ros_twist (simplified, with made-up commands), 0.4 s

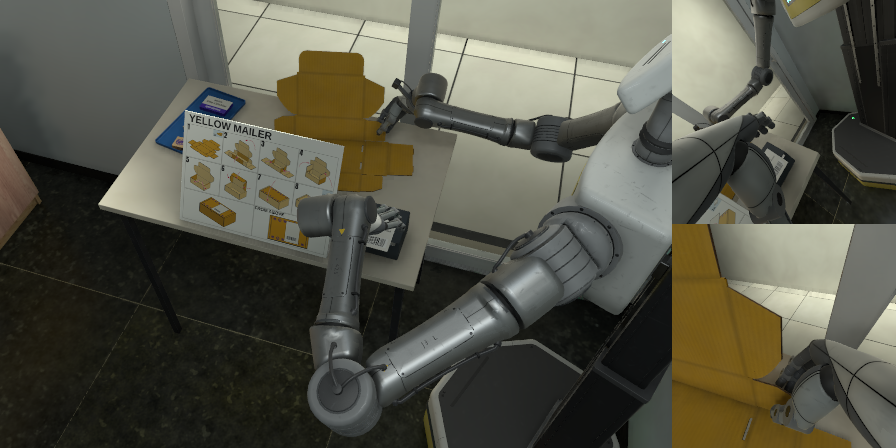R 762 -232 832, 30 56 -77, 53 -77 -35, 24, tips 15 31 134, 25 70 136, 7 71 135, -11 72 131. L 440 245 1001, -1 -1 -100, 17 99 -1, 104, tips 6 39 115, 25 -142 112, 6 -142 112, -11 -143 108. Base. Camera -6 864 2090, 40 -46 -79, -76 -64 -1

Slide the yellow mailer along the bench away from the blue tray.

right_twist: {linear: {x: 0.002, y: -0.003, z: 0.000}, angular: {x: 0.00, y: 0.00, z: 0.00}}
right_gripper: {position: 0.021}
right_thumb: {thumb_x: -0.001, thumb_y: 0.004, thumb_z: 0.001}
right_index: {index_x: 0.000, index_y: -0.009, index_z: 0.000}
right_middle: {middle_x: 0.000, middle_y: -0.005, middle_z: 0.000}
right_ring: {ring_x: 0.000, ring_y: -0.006, ring_z: 0.000}
left_twist: {linear: {x: 0.002, y: -0.003, z: 0.000}, angular: {x: 0.00, y: 0.00, z: 0.00}}
left_gripper: {position: 0.104}
left_thumb: {thumb_x: 0.000, thumb_y: 0.000, thumb_z: 0.000}
left_index: {index_x: 0.000, index_y: 0.000, index_z: 0.000}
left_middle: {middle_x: 0.000, middle_y: 0.000, middle_z: 0.000}
left_ring: {ring_x: 0.000, ring_y: 0.000, ring_z: 0.000}
cmd_vel: {linear: {x: 0.000, y: 0.000}, angular: {z: 0.000}}
